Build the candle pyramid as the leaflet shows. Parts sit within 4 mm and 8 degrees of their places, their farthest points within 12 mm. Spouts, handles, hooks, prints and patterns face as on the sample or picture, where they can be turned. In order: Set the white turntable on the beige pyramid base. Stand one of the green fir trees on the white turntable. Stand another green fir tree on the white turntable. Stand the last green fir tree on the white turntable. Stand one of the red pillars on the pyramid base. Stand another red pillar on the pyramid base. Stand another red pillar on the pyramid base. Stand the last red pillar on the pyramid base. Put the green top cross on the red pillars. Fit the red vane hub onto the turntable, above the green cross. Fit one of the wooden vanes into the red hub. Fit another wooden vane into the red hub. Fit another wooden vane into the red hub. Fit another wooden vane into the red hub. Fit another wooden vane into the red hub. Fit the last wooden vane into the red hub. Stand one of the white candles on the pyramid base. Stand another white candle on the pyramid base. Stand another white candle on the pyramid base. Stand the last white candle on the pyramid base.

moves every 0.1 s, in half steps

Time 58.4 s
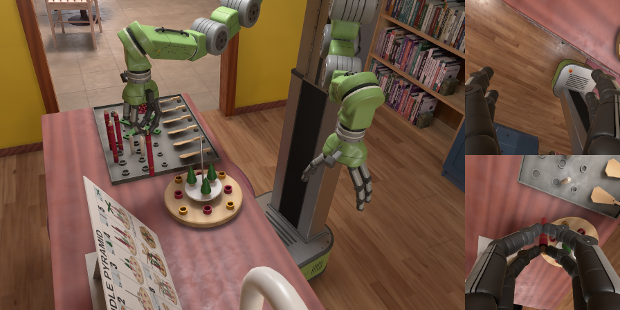C537 R450662490498600500571501571000t518494646i518507646m482511647r482490647e486620555 L573661435500600499423500564126t518574647i518426647m482426647r482574647e579622509

R578524456501474498500
R566522460501478498500
R554520468501482498500
R543518474498484499500
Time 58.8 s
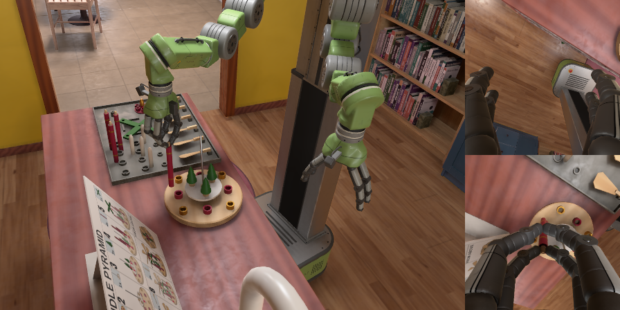C537 R464666482498600501559501581000t518494646i518507646m482511647r482490647e494621551 L573662435500600499423500564126t518574647i518426647m482426647r482574647e579623509

R531516482498490499500
R521510487500492500500
R507506492
hold
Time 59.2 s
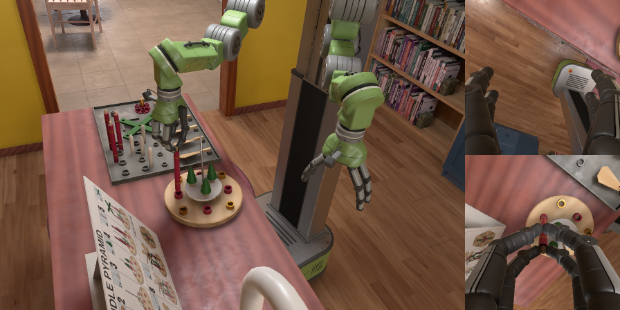C537 R468667480498600500555501584000t518494646i518507646m482511647r482490647e497621549 L573662435500600499423500564126t518574647i518426647m482426647r482574647e579623509

hold
R496504500
hold
hold
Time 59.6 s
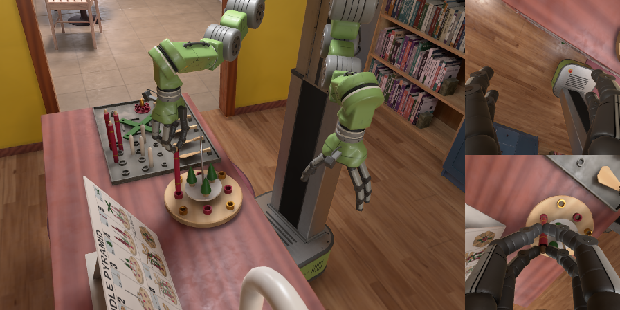C537 R468667480498600500555501584000t518494646i518507646m482511647r482490647e497622550 L573662435500600499423500564126t518574647i518426647m482426647r482574647e579623509

R498510499
R498516499
R498520499
R498518499
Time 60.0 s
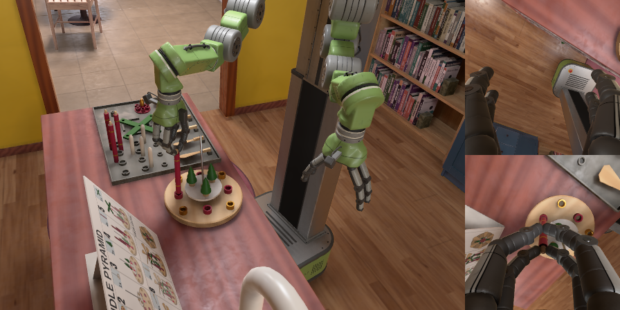C537 R469670480498600500555501584000t518494646i518507646m482511647r482490647e497622550 L573662435500600499423500564126t518574647i518426647m482426647r482574647e579623509

R496520498
R496522500
R495528502501500498500
R495536507
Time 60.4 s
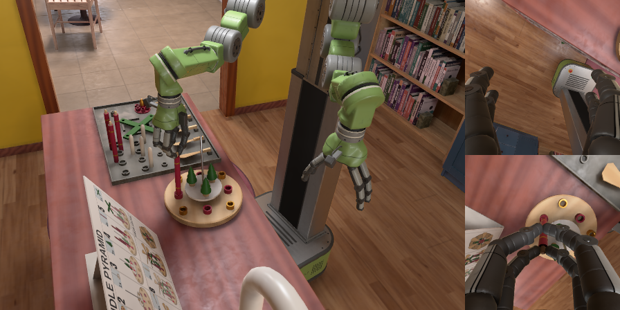C537 R469672479498600500555501584000t518494646i518507646m482511646r482490647e497623550 L573661435500600499423500564126t518574647i518426647m482426647r482574647e579623509

R493540506504500500500
R495542507506500502500
R497534503
hold
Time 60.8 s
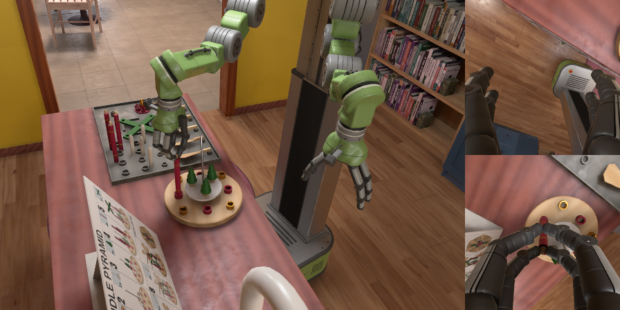C537 R468674480498600500555501584000t518494646i518507646m482511646r482490646e497623550 L573661435500600499423500564126t518574647i518426647m482426647r482574647e579622509

R497518503501500498500
R497508503499500497500
R495504502499500497500
R496502500
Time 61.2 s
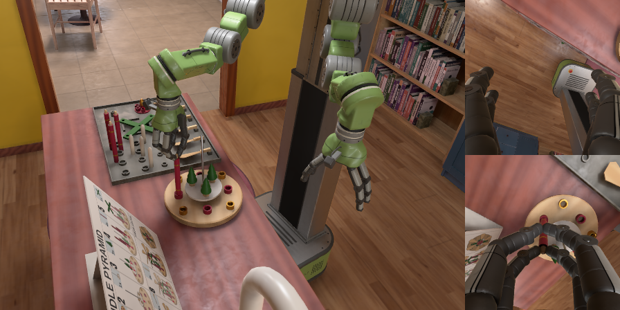C537 R468674480500600499555501584000t518494646i518507646m482511646r482490647e496624551 L573662435500600499423500564126t518574647i518426647m482426647r482574647e579623509

hold
hold
hold
hold
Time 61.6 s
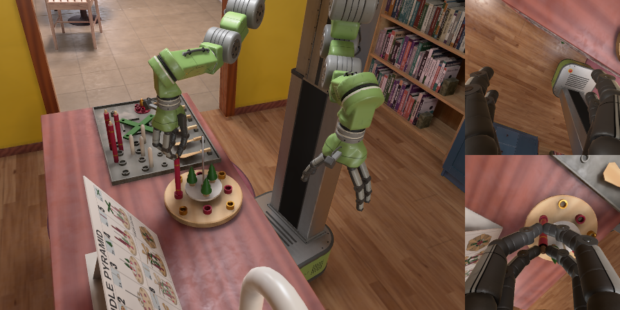C537 R468674480499600499555501584000t518494646i518507646m482511647r482490647e497624551 L573662435500600500423500564126t518574647i518426647m482426647r482574647e579623509

hold
Rt500498500i500500499m500497499r500503498
Rt500491500i500507500m500504499r500495499
Rt500486501i500513501m500509500r500490500
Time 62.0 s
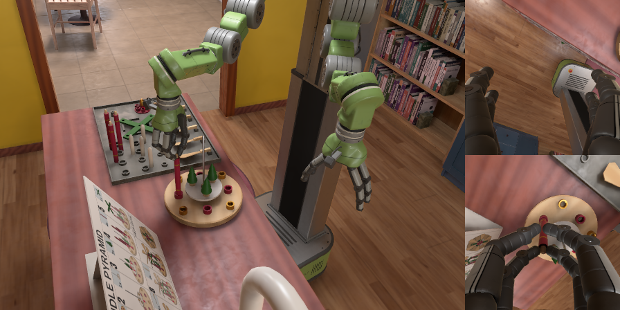C537 R468674480499600499555501584001t518491646i518508645m482512647r482489647e497624551 L573662435500600500423500564126t518574647i518426647m482426647r482574647e579623509

Rm500510500r500489500
Rt500493500i500508501m500507500r500493500
Rm500503500
hold
Ri500501500
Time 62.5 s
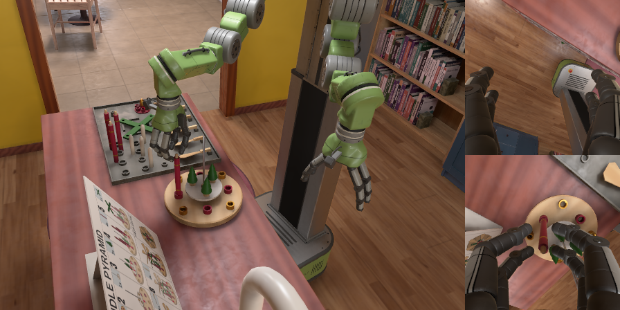C537 R468674480499600499555501584025t518479646i518520647m482521646r482479646e497624551 L573662435500600500423500564126t518574647i518426647m482426647r482574647e579623509

R495492502500502500500
R490478504501504498500
R474474515499512497500
R459480531501522498500
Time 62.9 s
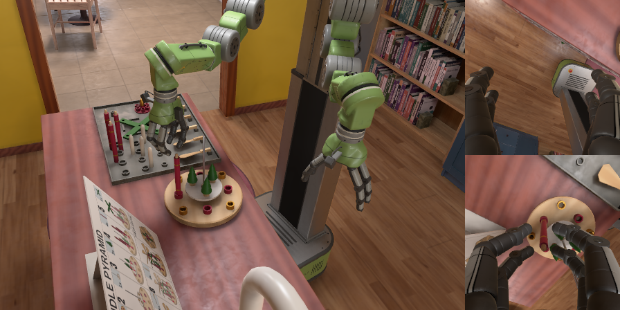C537 R466669482500600499560501580026t518479646i518521647m482521646r482479646e495623551 L573662435500600500423500564126t518574647i518426647m482426647r482574647e579623509

R438490551501534498500
R421498563500542500500
R408504573501550498500
R405504576503552499500
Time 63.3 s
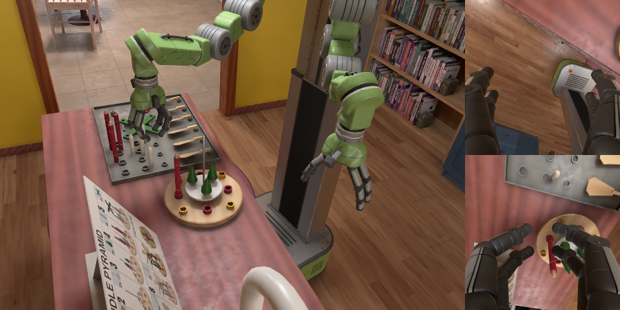C537 R450667496500600498582501558026t518479646i518521647m482521646r482479646e489625559 L573662435500600500423500564126t518574647i518426647m482426647r482574647e579623509

R403504575503552499500e473508530 L496500500e508500490
R405506576502552501500 Le506508490
R406506572500550500500
R411508570501548498500
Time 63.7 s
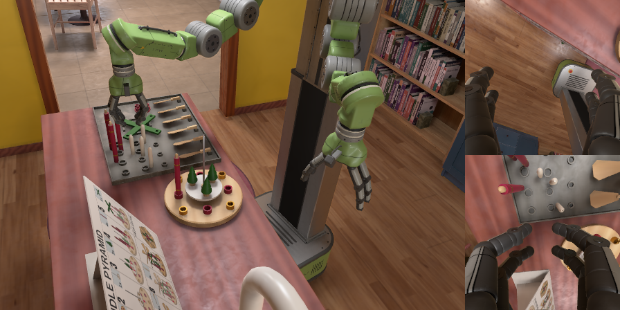C537 R432668512500600499597500524026t518479646i518521647m482521646r482479646e481627566 L573661435500600499423500564126t518574647i518426647m482426647r482574647e579623509

R419504560503544499500
R429504553502538501500
R441506543502530501500
R452506534500524500500
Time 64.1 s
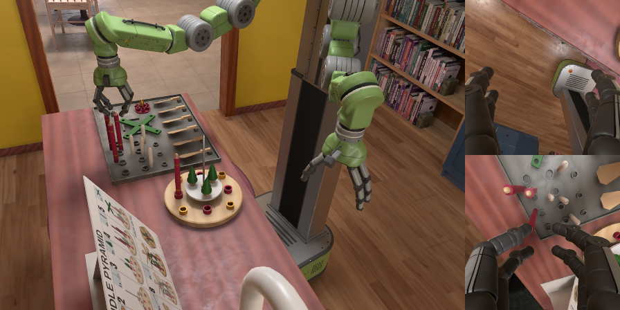C537 R419668524501600500600499499026t518479646i518521647m482521646r482479646e474624572 L573661435500600499423500564126t518574647i518426647m482426647r482574647e579623509

R462506524500518500500
R472506517500512500500
R482504508500506500500
hold
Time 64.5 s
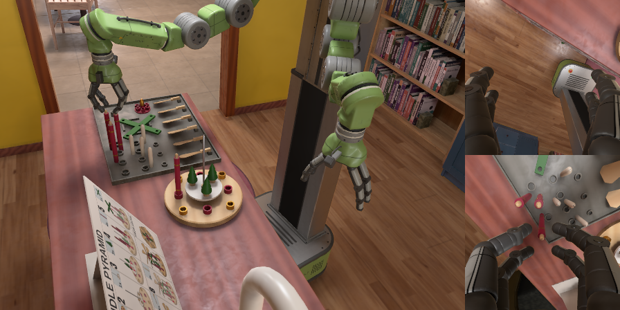C537 R415667527501600499600499491026t518479646i518521647m482521646r482479646e471623574 L573661435500600499423500564126t518574647i518426647m482426647r482574647e579623509

R493506497
hold
R494508498
R493522495502500501500
R492536493
R491546494502500501500
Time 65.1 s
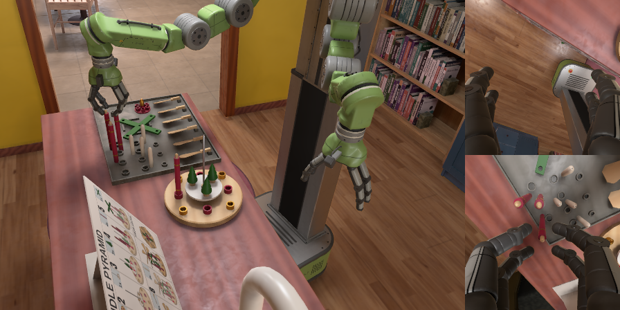C537 R415670527500600500600500491026t518479646i518521647m482521646r482479646e471624573 L573661435500600499423500564126t518574647i518426647m482426647r482574647e579623509

R493550497
R494542498
R494530498
R494518500
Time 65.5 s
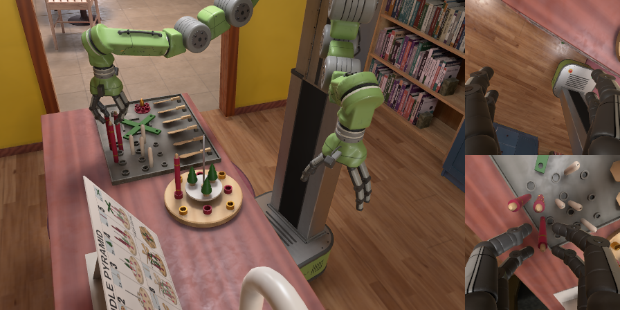C537 R415678526500600501600500491026t518479646i518521647m482521646r482479646e472626573 L573661435500600499423500564126t518574647i518426647m482426647r482574647e579623509

hold
R493506497
R493506497
Rt500502500i500498500m500498500r500502500
Rt500504500i500495500m500495500r500504500
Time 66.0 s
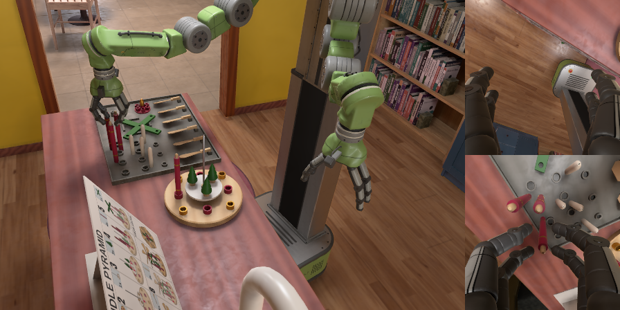C537 R415678526500600501600500491024t518480646i518520647m482520646r482480646e472626573 L573661435500600499423500564126t518574647i518426647m482426647r482574647e579623509

Rt500504500i500495500r500504500
Rt500504500i500495500m500495500r500504500
Rt500504500i500495500m500495500r500504500
R494506498t500504500i500495500m500495500r500504500
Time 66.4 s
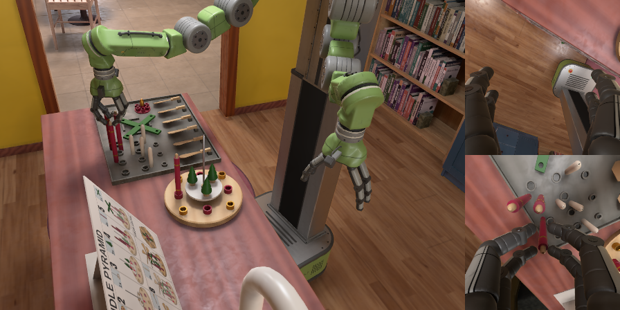C537 R415678527500600501600500491013t518485646i518514647m482514647r482485646e472627573 L573661435500600499423500564126t518574647i518426647m482426647r482574647e579623509

Rt500504500i500495500m500495500r500504500
Rt500504500i500495500m500495500r500505500
Rt500504500i500495500m500495500
Rt500504500i500494500m500499500r500499500
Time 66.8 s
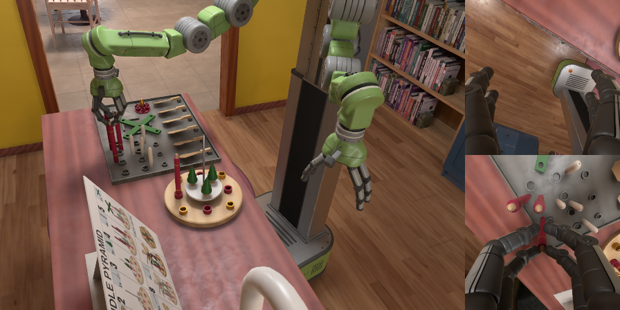C537 R415678526500600501600500491002t518490646i518508647m482510647r482488647e472627573 L573661435500600499423500564126t518574647i518426647m482426647r482574647e579623509

Rt500504501i500495500r500499500
Rt500504500m500500499
R494504498t500501500i500497499m500496499r500503499
R493488497t500505497i500490495m500489496r500511496
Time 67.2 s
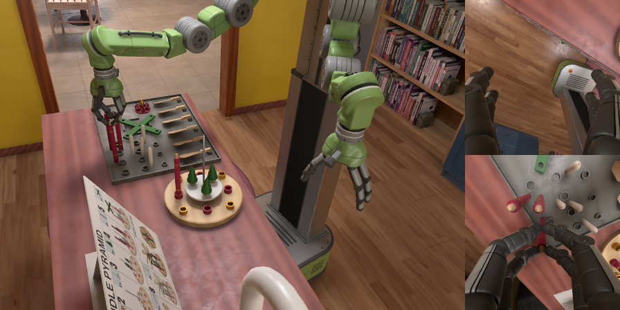C537 R415678527500600501600500491000t518492647i518506647m482510647r482487647e472627574 L573661435500600499423500564126t518574647i518426647m482426647r482574647e579623509

R496470494t500502498i500494497m500493498r500507498
R508458481500496500500r500506498
R526460467502490501500m500495498
R554470442500486500500
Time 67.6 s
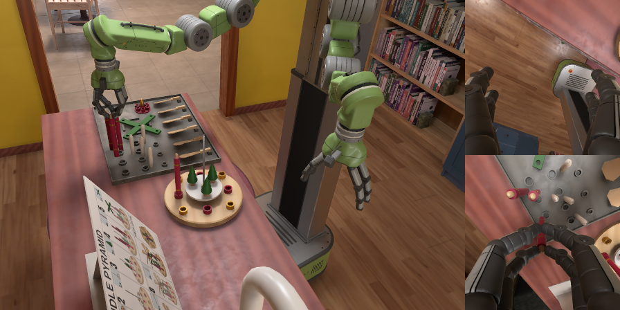C537 R419669522499600501600501495000t518492646i518505647m482509647r482488647e473624571 L573661435500600499423500564126t518574647i518426647m482426647r482574647e579623509

R575482422501484498500
R586490410501482498500
R589492409501480498500
R592492408500480500500
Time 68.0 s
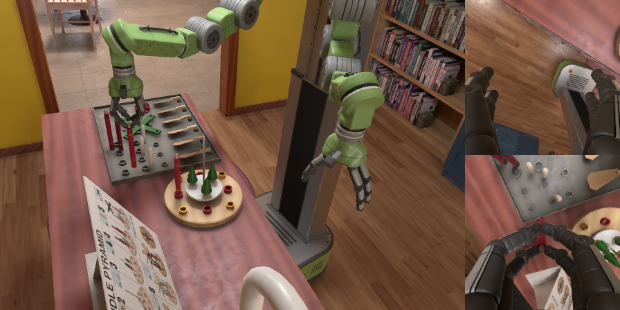C537 R438666503499600501600501509000t518492646i518505647m482509647r482488647e481622563 L573661435500600499423500564126t518574647i518426647m482426647r482574647e579623509

R589492409500480500500
R589492409499480497500
R589490409499480497500
R591490410498482499500
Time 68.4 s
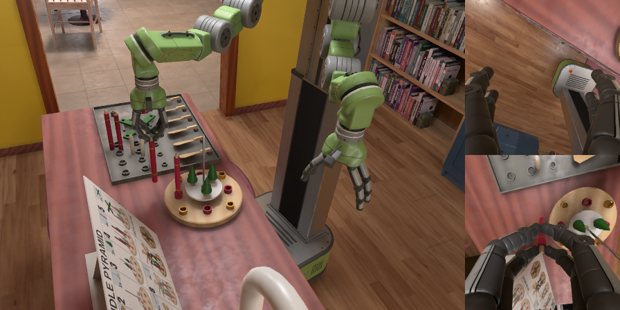C537 R457663484499600501597501523000t518492646i518505647m482509647r482488647e489617552 L573661435500600499423500564126t518574647i518426647m482426647r482574647e579623509

R591490410498482499500
R589492413498482499500
R586494421498480499500t500502499
R584508448500482500500i500496498
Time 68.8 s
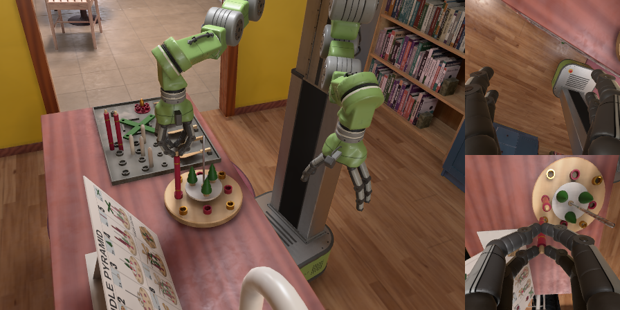C537 R475661467499600501593501536000t518492646i518505647m482509647r482488647e497606541 L573661435500600499423500564126t518574647i518426647m482426647r482574647e579623509

R578522478500486500500
R568532502498488499500e555542503
R555528509498490499500
R539522510499492497500
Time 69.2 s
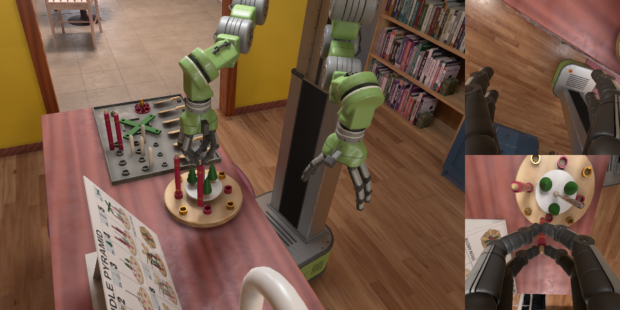C537 R490666466499600501590501543000t518492646i518505646m482509647r482488647e505612541 L573661435500600499423500564126t518574647i518426647m482426647r482574647e579623509

R526516504
R512512503501498498500
hold
hold
